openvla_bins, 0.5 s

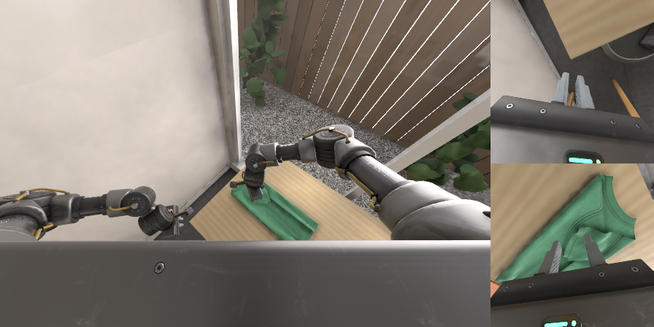R 33 154 789, -1 54 84, -31 -80 51, 42. L -285 256 714, 0 37 93, 18 91 -37, 14. Base. Head 0 58. Camera 839, 0 -53 -85

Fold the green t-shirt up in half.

135 96 156 125 102 98 97 128 128 128 128 128 128 32 128 128 128 128 128
